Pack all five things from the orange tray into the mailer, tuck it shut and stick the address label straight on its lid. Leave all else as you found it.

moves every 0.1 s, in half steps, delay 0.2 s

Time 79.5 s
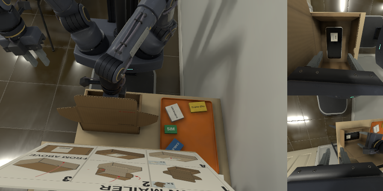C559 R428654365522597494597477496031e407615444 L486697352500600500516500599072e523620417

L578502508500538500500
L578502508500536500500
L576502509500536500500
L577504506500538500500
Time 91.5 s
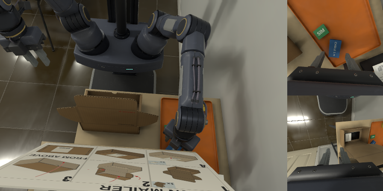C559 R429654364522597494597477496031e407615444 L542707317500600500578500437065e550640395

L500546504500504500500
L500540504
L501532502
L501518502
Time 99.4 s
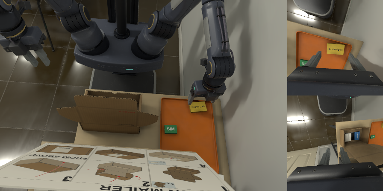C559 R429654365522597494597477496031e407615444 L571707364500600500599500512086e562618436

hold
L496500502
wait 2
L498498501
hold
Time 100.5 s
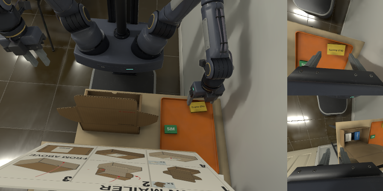C559 R429654365522597494597477496031e407615444 L570710364500600500599500512086e562618435

L502540504
L499532503
L499518503
hold
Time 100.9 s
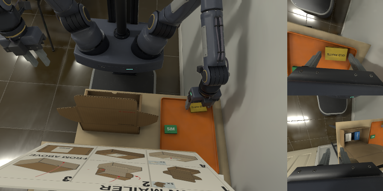C559 R429654364522597494597477496031e407615444 L570719364500600500599500512086e562619431

hold
L501498502500500500471
hold
hold
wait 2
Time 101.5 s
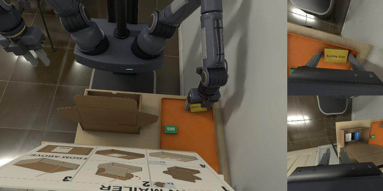C559 R429654365522597494597477496031e407615444 L570721364500600500599500512086e562620430

hold
hold
hold
L498468501
L491438500
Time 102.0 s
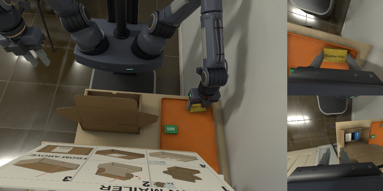C559 R429654364522597494597477496031e407615444 L570721364500600500599500512068e562620430

L466424495
L436432488500504500500
L411450482
L398468480500506500500
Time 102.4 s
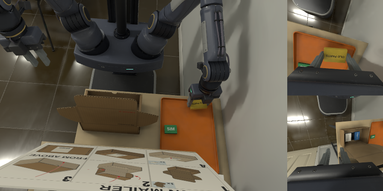C559 R429654365522597494597477496031e407615444 L567710363500600500599500513068e561618434

L390474477500506500500
L391478479500506500500
L389478480500506500500
L390482481500506500500
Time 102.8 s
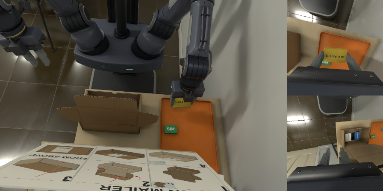C559 R429654364522597494597478496031e407615444 L547702359500600500600500508068e557617432

L389486484498506501500
L388490487499506503500
L386494492
L387496494500504500500
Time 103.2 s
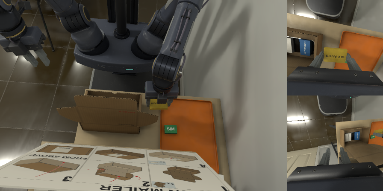C559 R429654364522597494597478496031e407615444 L523698355501600500600499504068e550618425

L386498495500506500500
L386498495500506500500
L387500494498506501500
L392500494498506501500
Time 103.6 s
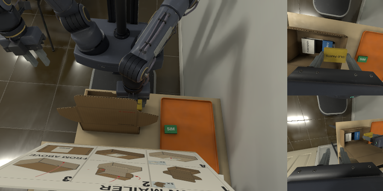C559 R429654365522597494597477496031e407615444 L499697353501600500600499501068e539620417

L408498495
L431498497501504502500
L464500500
L490500503
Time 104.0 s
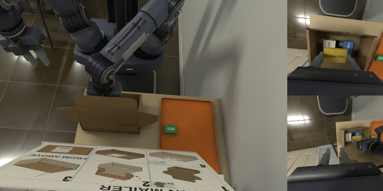C559 R428654364522597494597477496031e407615444 L476698352501600500600499497068e525624410

L501498502498500501500
hold
L501502502
L503518501
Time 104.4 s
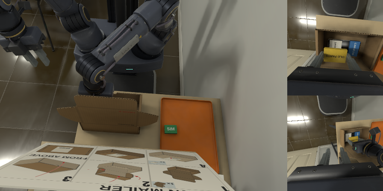C559 R428654365522597494597477496031e407615444 L471698351500600500600500496068e522626409

L503538501
L502554499
L502558499
L503548501
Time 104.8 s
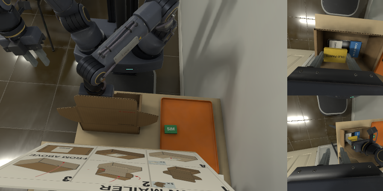C559 R428654365522597494597477496031e407615444 L471702351500600500600500496068e522626408

L503534501
L501524502
L501522502500500500514
L501514502500500500512
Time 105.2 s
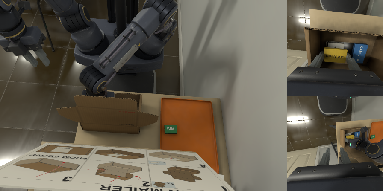C559 R428654364522597494597477496031e407615444 L471712351500600500600500496068e521628406

hold
hold
hold
hold
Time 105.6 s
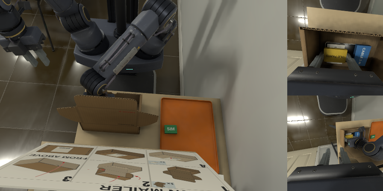C559 R428654365522597494597477496031e407615444 L471715351500600500600500496068e521629405

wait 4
L503498501
hold
L504498503
hold
hold
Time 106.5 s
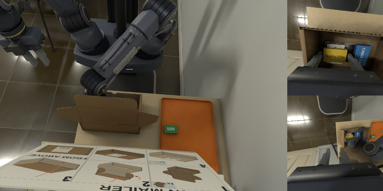C559 R428654365522597494597477496031e407615444 L471715351500600500600500496080e521629405

L501470502
L502438504500500500476
L510412506498504501500
L521412507500510500500
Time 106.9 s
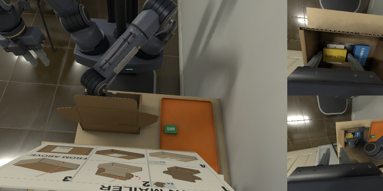C559 R428654364522597494597477496031e407615444 L471713351500600500600500496080e521628406

L541436506500522500500
L556476505500532500500
L568494506500538500500
L570500505500538500500
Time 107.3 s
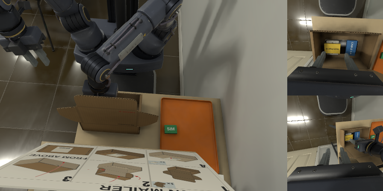C559 R428654365522597494597477496031e407615444 L476697352500600499599500487056e526624411

L570500505500538500500
L568502506499538498500
L568500506501536497500
L568500506502538499500
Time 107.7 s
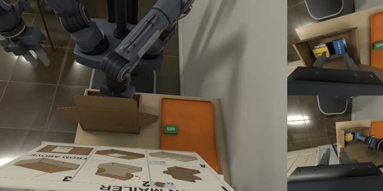C559 R428654364522597494597477496031e407615444 L490697353499600499592500460056e537622414

L568500506500538500500
L570502505500538500500
L567502504500538500500
L565504501500538500500
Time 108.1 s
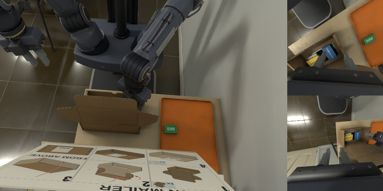C559 R428654364522597494597477496031e407615444 L504697353500600500577500436056e546620418

L563506495500538500500
L558508491500536500500
L557510485499536498500
L556512478499538498500
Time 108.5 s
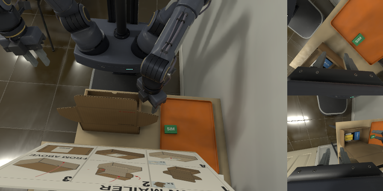C559 R429654365522597494597477496031e407615444 L518698353499600500556500417056e553620421

L551516472500538500500
L551520468500538500500
L546522463500538500500
L541522461500536500500
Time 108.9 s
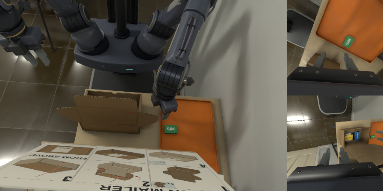C559 R429654365522597494597477496031e407615444 L530701348500600500532500405056e557622420

L537520466500530500500
L528514475497524499500
L514506488
L505502497500504500500
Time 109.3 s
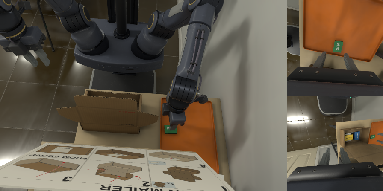C559 R429654364522597494597477496031e407615444 L539706340499600501506501400056e559627413

hold
hold
hold
hold
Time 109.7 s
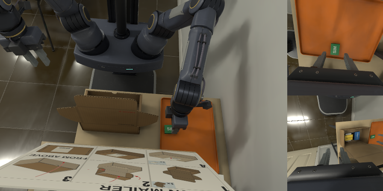C559 R429654365522597494597477496031e407615444 L541707338499600500500500400056e560628412

L496498502
hold
hold
hold
L499518503
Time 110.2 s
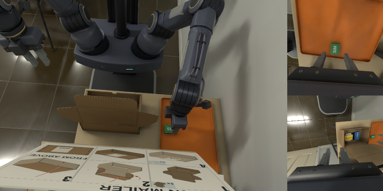C559 R429654365522597494597477496031e407615444 L541707338499600500500500400056e560628412

L499538503
L501548502499500498500
L501544502
L501540502
